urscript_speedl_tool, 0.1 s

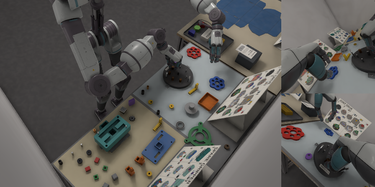R 240 1353 1110, 4 100 -2, 87 -4 -49, 2, tips 21 42 153, 24 74 155, 9 56 78. L 470 1280 1120, -1 88 -48, 1 48 88, 30, tips 21 -33 153, 30 -83 155, 6 -83 155. Base. Camera 2249, 2 83 56, 100 -3 0

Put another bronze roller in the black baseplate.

speedl(in_tool([0.000, 0.000, 0.000, 0.00, 0.00, 0.00]), a=5) # right
rq_move(238) # right
set_thumb([0.000, -0.043, 0.000]) # right
set_index([-0.010, 0.042, 0.000]) # right
set_middle([0.000, 0.000, 0.011]) # right
speedl(in_tool([0.000, 0.000, 0.000, 0.00, 0.00, 0.00]), a=5) # left
rq_move(191) # left
set_thumb([0.000, 0.000, 0.000]) # left
set_index([0.000, 0.000, 0.000]) # left
set_middle([0.000, 0.000, 0.000]) # left
set_base([0.000, 0.000, 0.00])
